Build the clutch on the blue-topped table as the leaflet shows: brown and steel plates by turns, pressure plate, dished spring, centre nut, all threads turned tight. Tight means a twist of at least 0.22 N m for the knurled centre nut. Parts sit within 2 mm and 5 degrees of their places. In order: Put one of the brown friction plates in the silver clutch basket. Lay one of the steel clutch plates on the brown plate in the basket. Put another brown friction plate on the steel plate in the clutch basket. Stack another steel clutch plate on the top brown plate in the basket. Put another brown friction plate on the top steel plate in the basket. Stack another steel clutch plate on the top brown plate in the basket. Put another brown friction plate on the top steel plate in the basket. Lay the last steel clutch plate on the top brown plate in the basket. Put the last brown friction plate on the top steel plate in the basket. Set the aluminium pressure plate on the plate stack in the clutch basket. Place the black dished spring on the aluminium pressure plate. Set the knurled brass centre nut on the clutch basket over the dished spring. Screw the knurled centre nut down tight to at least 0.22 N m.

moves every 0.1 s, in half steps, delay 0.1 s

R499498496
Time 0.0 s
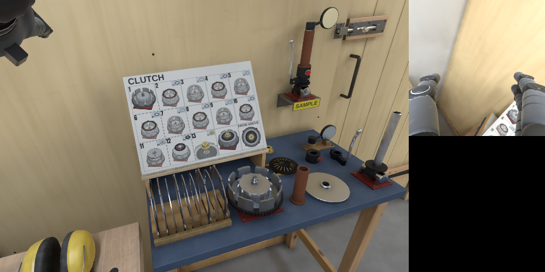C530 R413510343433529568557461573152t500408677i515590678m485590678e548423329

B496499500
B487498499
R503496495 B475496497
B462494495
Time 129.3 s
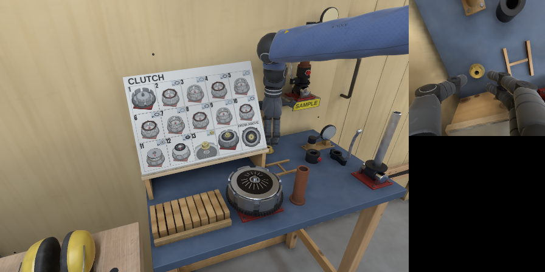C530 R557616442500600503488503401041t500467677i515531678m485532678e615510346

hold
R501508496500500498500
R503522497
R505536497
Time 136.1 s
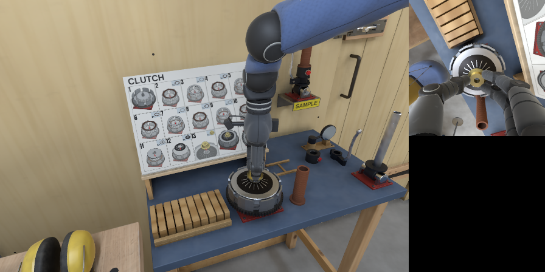C530 R529602376501600499521500598022t500475676i515520678m485519678e622471334

R499504496
hold
hold
R499502496500542500500t500510497i500487495m500492497e508538518
R499502496500584500500t500511496i500486495m500491497
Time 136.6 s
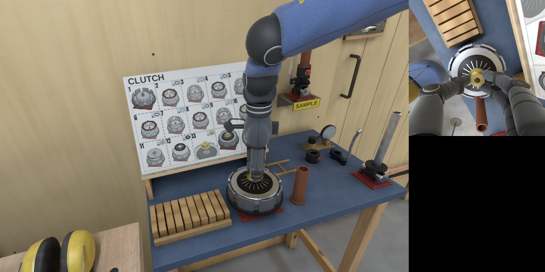C530 R529603376501600500520499598021t500476676i515520678m485519678e622472334

R499502496500606500500
R499500496500608500500
R497500495500606500500
R499500496500606500500
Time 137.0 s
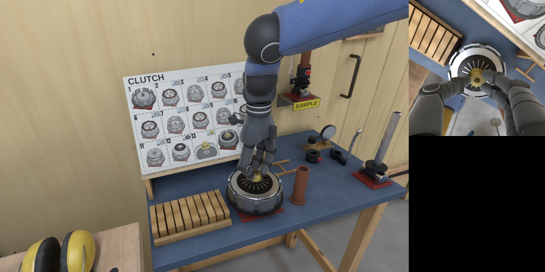C530 R529603376501600500576500565021t500476676i515520678m485518677e626480339

R499502496500606498500e505538515
R497500495500606498500
R497500495500606500500
R499502496500606500500
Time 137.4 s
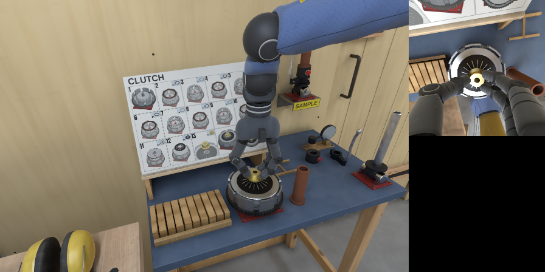C530 R528603376501600499600499495021t500476676i515520678m485518677e628487342

R499502496500606500500e506536512
R499500496500604498500
R497500495500602500500
R498502498500602500500
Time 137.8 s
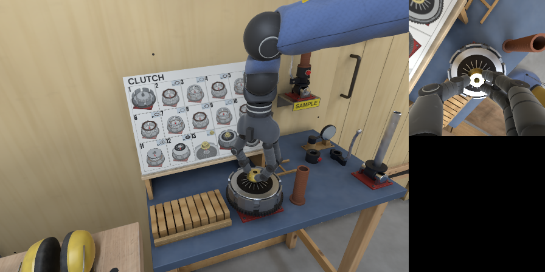C530 R528603376500600499570500429021t500475676i515519678m485518677e630494344

R498500498500602500500e502530509
R498500498500602500500
R498502498500602500500
R499500496500600500500
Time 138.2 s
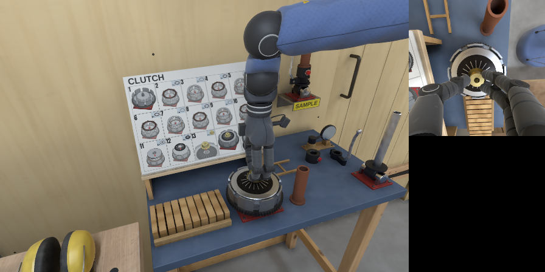C530 R528603376499600500505500400021t500475676i515519678m485517677e632499346

R499502496500598500500e499514504
R501502496500594500500
R499500496500594500500e490490498
R501500496500592500500e493488496
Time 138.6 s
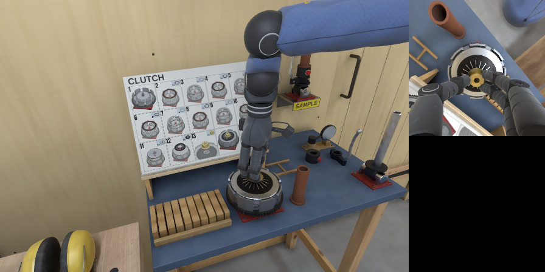C530 R528603376499600501439500421021t500475676i515519678m485517677e632502346

R501500496500594500500
R501502496500594500500e497522505
R501500496500592500500e494496499
R501500496500594500500e492492498
